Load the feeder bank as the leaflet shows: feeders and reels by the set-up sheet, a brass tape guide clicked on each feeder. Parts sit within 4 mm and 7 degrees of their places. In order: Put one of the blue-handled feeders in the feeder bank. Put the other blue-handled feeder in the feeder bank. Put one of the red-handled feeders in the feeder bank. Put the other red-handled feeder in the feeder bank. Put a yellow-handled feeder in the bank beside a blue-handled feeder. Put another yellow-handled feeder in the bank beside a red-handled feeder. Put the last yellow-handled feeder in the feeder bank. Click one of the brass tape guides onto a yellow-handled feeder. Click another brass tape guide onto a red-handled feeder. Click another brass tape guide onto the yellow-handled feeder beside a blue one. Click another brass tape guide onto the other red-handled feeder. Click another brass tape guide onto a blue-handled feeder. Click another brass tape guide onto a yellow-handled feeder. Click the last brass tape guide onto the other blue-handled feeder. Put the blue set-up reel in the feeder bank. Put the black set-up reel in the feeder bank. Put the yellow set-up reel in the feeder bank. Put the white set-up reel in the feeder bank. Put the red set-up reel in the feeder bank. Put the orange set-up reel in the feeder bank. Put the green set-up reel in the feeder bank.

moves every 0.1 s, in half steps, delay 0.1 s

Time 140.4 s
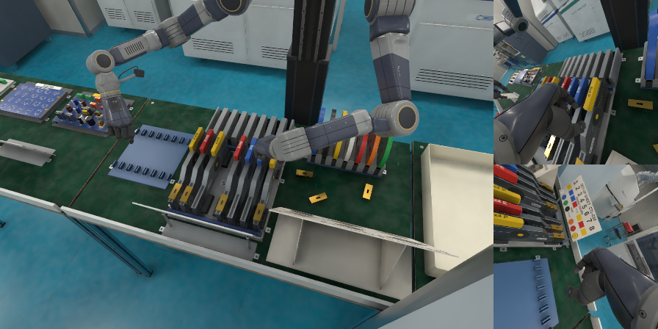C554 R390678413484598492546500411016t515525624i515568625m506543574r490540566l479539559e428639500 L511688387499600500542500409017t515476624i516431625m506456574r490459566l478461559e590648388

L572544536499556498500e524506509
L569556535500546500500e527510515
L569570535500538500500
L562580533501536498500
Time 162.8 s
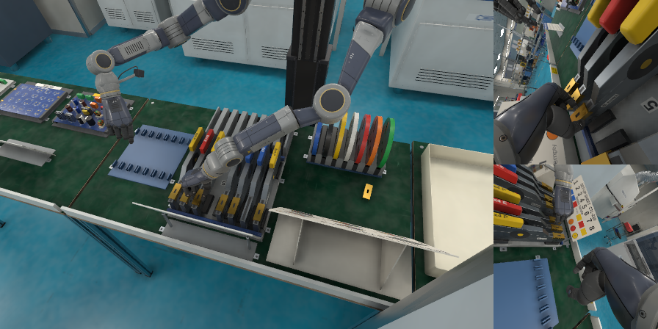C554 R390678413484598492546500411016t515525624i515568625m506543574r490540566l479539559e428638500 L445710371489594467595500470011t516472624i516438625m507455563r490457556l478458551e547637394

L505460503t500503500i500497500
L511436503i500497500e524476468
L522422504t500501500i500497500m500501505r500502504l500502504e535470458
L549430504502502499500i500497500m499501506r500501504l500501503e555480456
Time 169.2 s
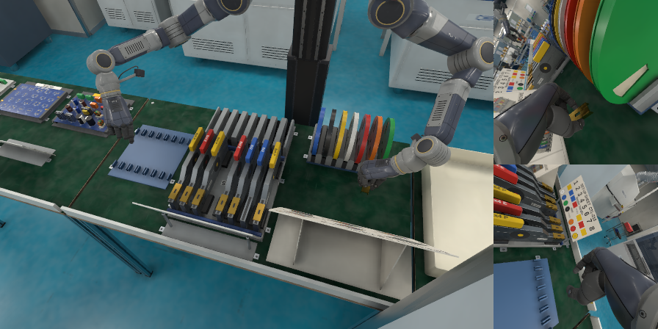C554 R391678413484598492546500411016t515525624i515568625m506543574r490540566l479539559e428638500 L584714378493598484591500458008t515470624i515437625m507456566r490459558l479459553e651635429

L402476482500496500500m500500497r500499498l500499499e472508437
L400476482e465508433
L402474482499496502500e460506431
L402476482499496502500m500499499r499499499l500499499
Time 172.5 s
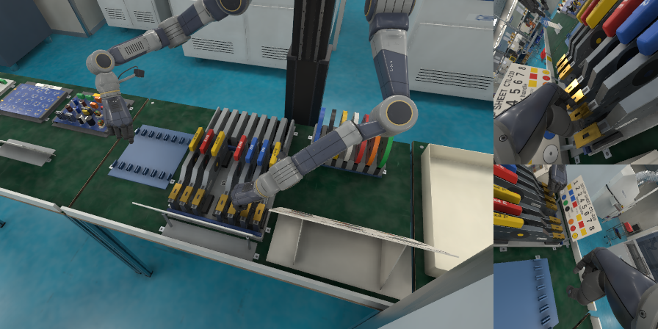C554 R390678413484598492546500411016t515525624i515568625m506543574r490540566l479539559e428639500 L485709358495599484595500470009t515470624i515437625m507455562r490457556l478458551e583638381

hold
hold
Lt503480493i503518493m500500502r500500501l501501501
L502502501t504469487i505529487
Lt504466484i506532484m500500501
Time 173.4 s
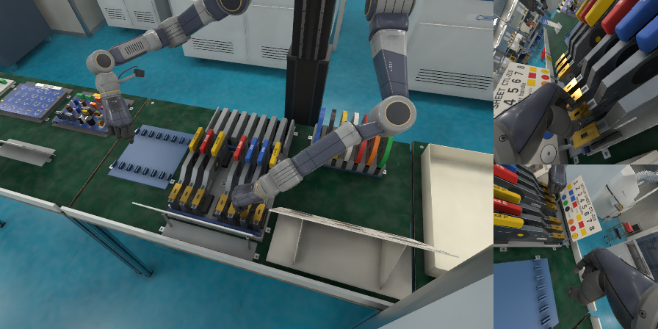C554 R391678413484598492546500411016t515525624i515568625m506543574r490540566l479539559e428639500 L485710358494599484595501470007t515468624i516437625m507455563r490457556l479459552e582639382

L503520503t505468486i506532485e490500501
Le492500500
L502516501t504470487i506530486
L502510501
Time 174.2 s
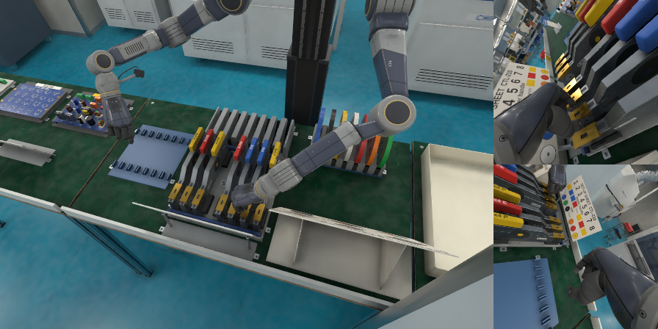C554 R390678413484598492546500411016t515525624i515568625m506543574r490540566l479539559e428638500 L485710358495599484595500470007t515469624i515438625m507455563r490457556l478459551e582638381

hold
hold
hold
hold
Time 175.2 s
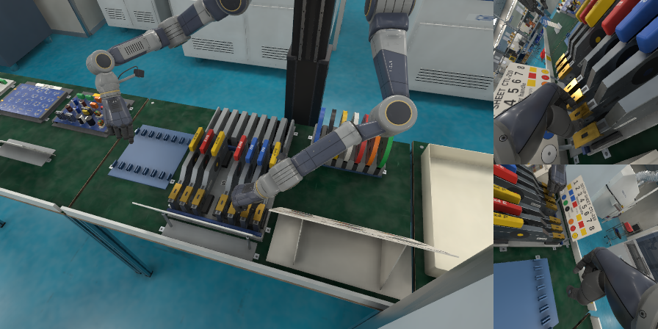C554 R390678413484598492546500411016t515525624i515568625m506543574r490540566l479539559e428638500 L485710358495599484595500470009t515470624i516437626m507455563r490457556l478459551e582638381

L502478501t500503499i500497499
L505460503i500497500
L514440506t500503500m500500501r500501501l500500501
L527426513502500499500t500502500m500501505r500502504l500501503e538464480
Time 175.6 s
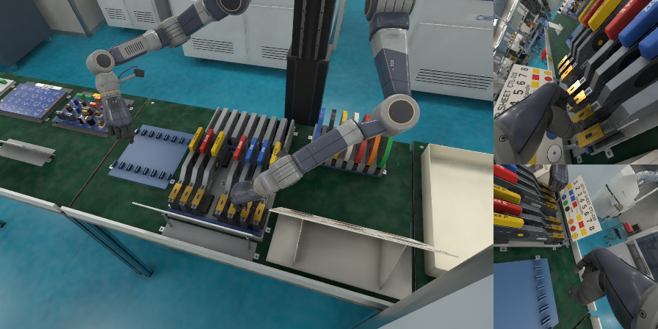C554 R390678413484598492546500411016t515525624i515568625m506543574r490540566l479539559e428638500 L485705358495599484595500470014t515474624i515434625m507455563r490457556l478459551e584636380

L550430526506500498500t500501501m500502507l501503504
L572440538508500498500m499501507r500501506l501502505
L584446543508500498500m499500506l501500503
L587448544510500497500t500499500r500500504l500500502e582480508
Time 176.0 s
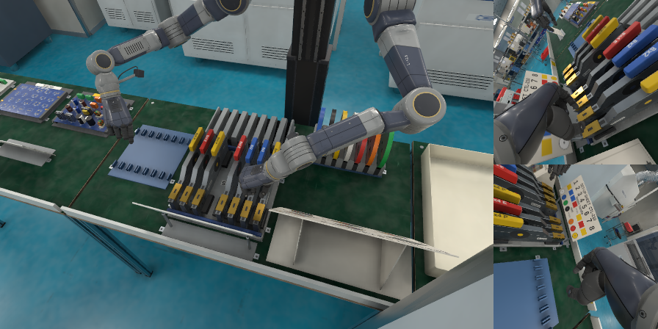C554 R390678413484598492546500411016t515525624i515568625m506543574r490540566l479539559e428638500 L495691363495599487595500470016t515475624i515432625m507457570r490459560l479461555e597630377

L587452546510502497500i499499500l500500502
L586452547510502497500m500500501r500500502
L586450547510500497500m500500501l501500502
L587450544507500496500r500501501e576476531
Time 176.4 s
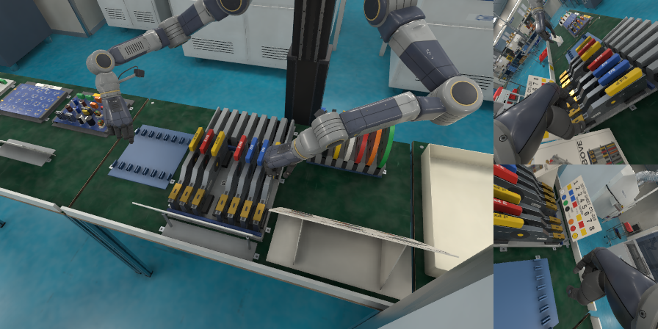C554 R390678413484598492546500411016t515525624i515568625m506543574r490540566l479539559e428639500 L514680373497600493595501470016t515475624i515431626m506457573r490459564l478461558e615627381

L587450544507502496500r500501501e576474535
L584454543510502497500e569478540
L569460535508500498500
L550470526506500498500
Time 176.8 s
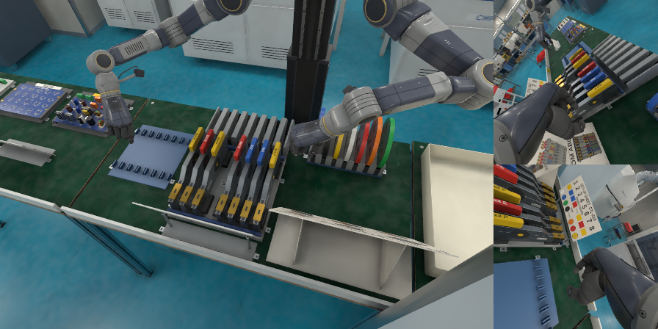C554 R390678413484598492546500411016t515525624i515568625m506543574r490540566l479539559e428639500 L532669382499600498595500469016t515475624i515431626m506457574r490460566l479461559e632622389

L527484515
hold
hold
hold
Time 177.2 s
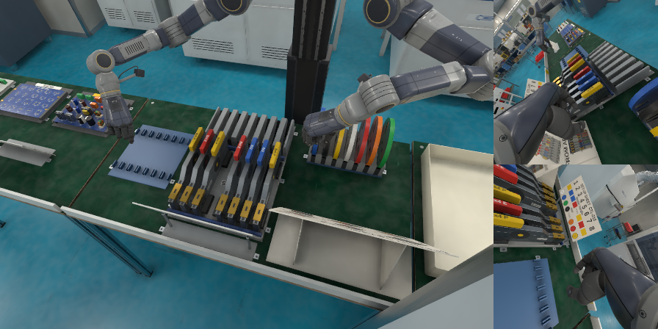C554 R391678413484598492546500411016t515525624i515568625m506543574r490540566l479539559e428639500 L539665386499600500595501469016t515475624i515431626m506457574r490460566l479461559e638621394

B499500500
B492500500
B478501500
B463502499
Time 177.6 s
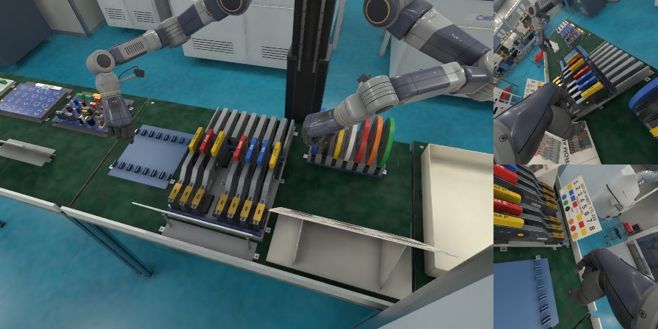C554 R391678413484598492546500411016t515525624i515568625m506543574r490540566l479539559e428639501 L539665386500600501595500469016t515475624i515431626m506457574r490460566l479461559e638621395

B452502499
B445502499
L504498505 B443502499
B447502498
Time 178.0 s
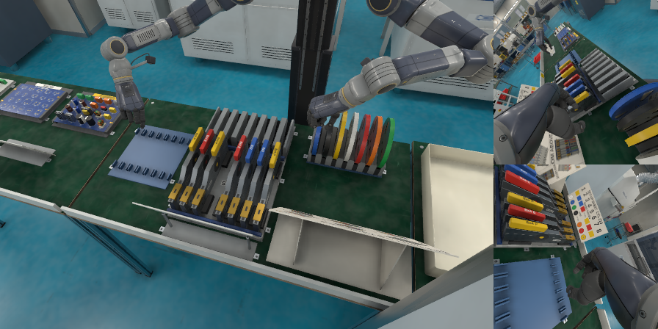C554 R398678433484598492545500411016t515525624i515568625m506543574r490540566l479539559e435639520 L546665406500600500595500469016t515475624i515431626m506457574r490460566l479461559e645621413

B456502499
B468502499
B482501500
hold
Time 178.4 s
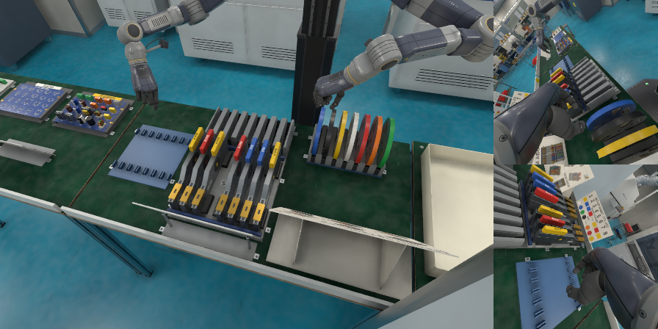C554 R404678452484598492545500411016t515525624i515568625m506543574r490540566l479539559e442639538 L552665425500600500595500469016t515475624i515431626m506457574r490460566l479461559e651621430

hold
hold
hold
hold
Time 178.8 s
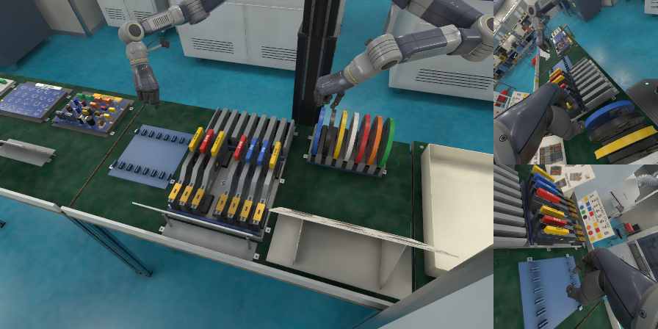C554 R404678452484598492545500411016t515525624i515568625m506543574r490540566l479539559e442639539 L552665424500600500595500469016t515475624i515431626m506457574r490460566l479461559e651621432

hold
hold
hold
hold
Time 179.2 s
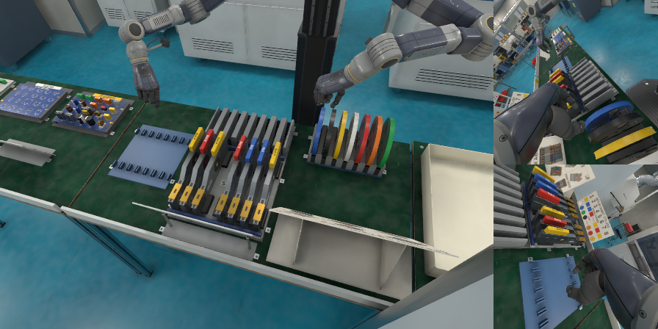C554 R405678453484598492545500411016t515525624i515568625m506543574r490540566l479539559e443639540 L553665425500600500595500469016t515475624i515431626m506457574r490460566l479461559e652621432

hold
Lt500501500i500499500m500500501
Lt500509502i500489502m500499510
Lt500522502i504476502m499485535
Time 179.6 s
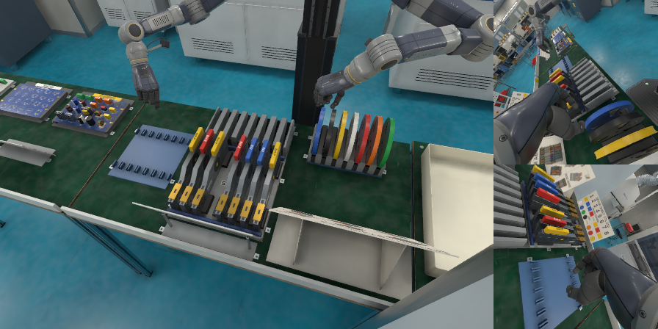C554 R405678453484598492545500411016t515525624i515568625m506543574r490540566l479539559e443639540 L553665425500600500595500469016t515475624i515431626m506457574r490460566l479461559e652621432

Lt500531499i504471499m498463547
Lt500527497i505478497m500447537
Lt500517497i506487497m501457515
Lm502472502
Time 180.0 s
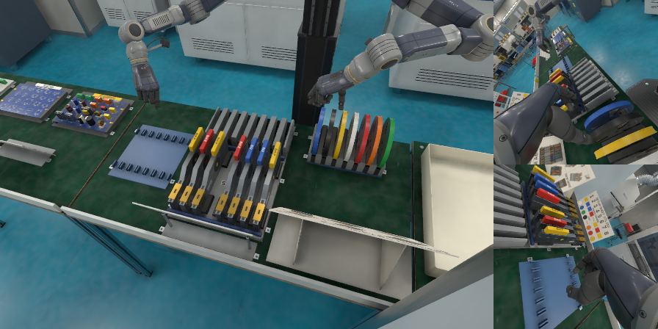C554 R405678453484598492545500411016t515525624i515568625m506543574r490540566l479539559e443639540 L553665425500600500595500469079t515505625i519400626m505422623r490460566l479461559e652621432

Lm501487499
hold
hold
hold
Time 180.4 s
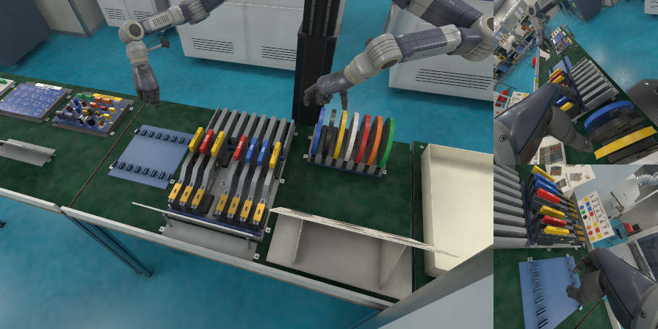C554 R405678453484598492545500411016t515525624i515568625m506543574r490540566l479539559e443639540 L553665425500600500595500469096t515512623i524395624m506394625r490460566l479461559e652621432

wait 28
L503500503t500498501i500501500m500501500
L503508510t500485502i500509501m500510500
L503518516t500483501i500513500m500512500
L503524522i500513500m500512500
L503528524t500491499i500512500m500512500
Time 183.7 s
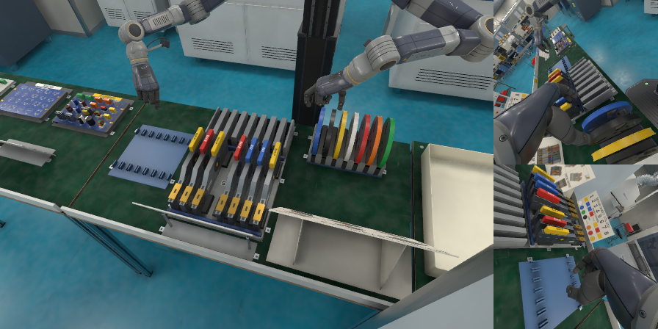C554 R405678453484598492545500411016t515525624i515568625m506543574r490540566l479539559e443639540 L553668427500600500595500469076t515497625i523407625m506404625r490460566l479461559e652622433

L503528524t500486500i500513500m500512500
L505526522t500484500i500513500m500512500
L503528518t500487500i500512500m500512500
L502526514t500491500i500512500m500512500
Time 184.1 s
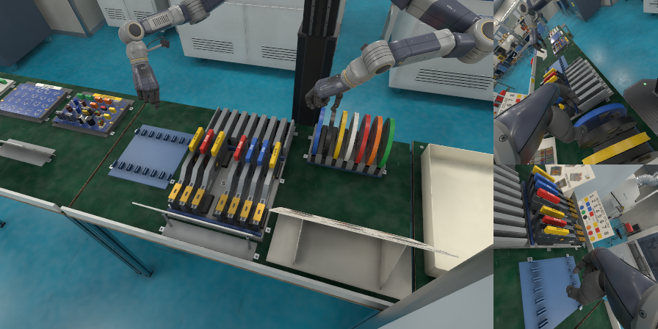C554 R405678453484598492545500411016t515525624i515568625m506543574r490540566l479539559e443639540 L553674431500600500595500469045t515482624i524423625m506420625r490460566l479461559e653625436

L502516508t500492500i500511500m500512500
Lt500493500i500505500m500510500
Lt500498500i500504500m500505500
Lt500501500i500501500m500501500
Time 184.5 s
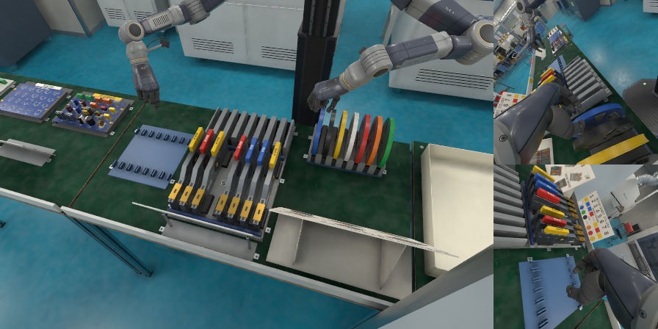C554 R405678453484598492545500411016t515525624i515568625m506543574r490540566l479539559e443639540 L553677433500600500595500469023t515472624i524434625m506434625r490460566l479461559e653627437

Lt501494499i500505499m500503499r500500499
Lt500498500i500501500m500501500r500500501
Lt501495499i500503499m500503499r500500499
Lt500501500i500498500m500500501r500500501
hold
Li500498501
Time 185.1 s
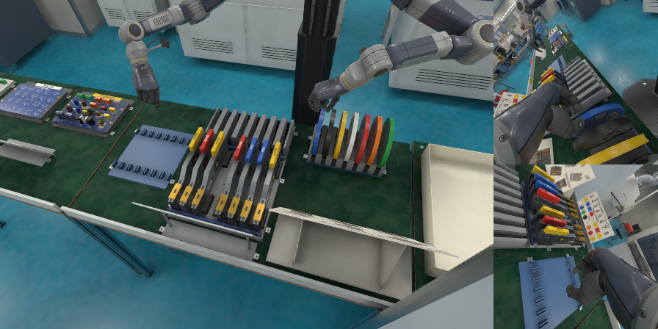C554 R405678453484598492545500411016t515525624i515568625m506543574r490540566l479539559e443639540 L553677433500600500595500469016t515469624i524438625m506437625r490460566l479461559e653627437

L502502501
L504512501e500498500
L504526501
L504532501498500499500
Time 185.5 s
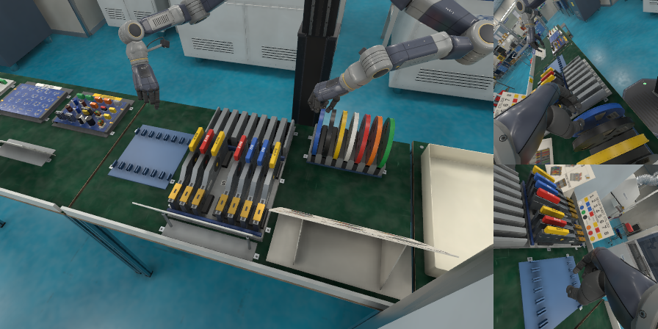C554 R405678453484598492545500411016t515525624i515568625m506543574r490540566l479539559e443639540 L553678433500600500595500469019t515470624i524435626m506436626r490460566l479461559e653627437

L502530501
L502518501
hold
hold
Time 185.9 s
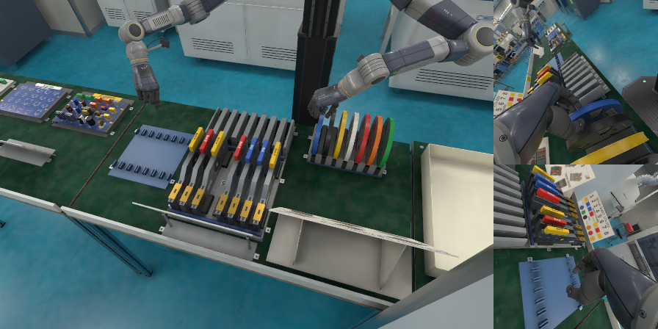C554 R405678453484598492545500411016t515525624i515568625m506543574r490540566l479539559e443639540 L554684432500600499595499469019t515470624i524436626m506436626r490460566l479461559e653629438

hold
L501500502t500496501i500505500m500506500
L501502502
Lt500496500i500506500m500506499
Lt500498499i500501499m500502499
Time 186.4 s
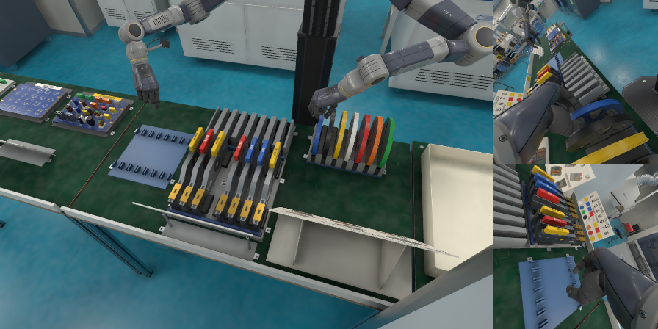C554 R405678453484598492545500411016t515525624i515568625m506543574r490540566l479539559e443639540 L554685433500600499595499469012t515468625i524440626m506441626r490460566l479461559e653630438

Lt500493498i500502499m500503498r500500499
Lt501488496i499504498m500505497r500500497l500500498
Lt501485495i499506498m500507497
L502496501r500500497l501500497
L502482501t501487496i499506498r500500497
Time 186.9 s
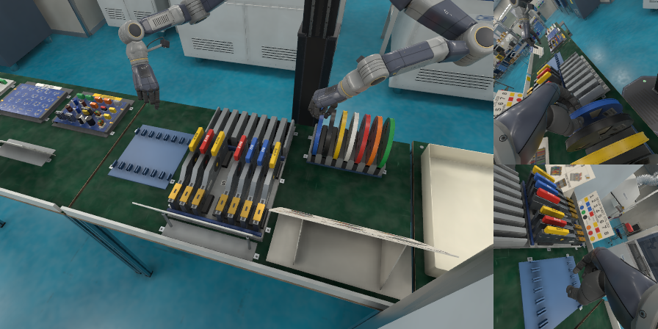C554 R405678453484598492545500411016t515525624i515568625m506543574r490540566l479539559e443639540 L554685432500600499595499469009t515466624i524441625m507441625r490460564l479461558e653630438

L502464501m499508497r500500497l501499498
L502444501r500500497l500500498
L501426502e500466481
L493420504r500500497l500500498e494462473
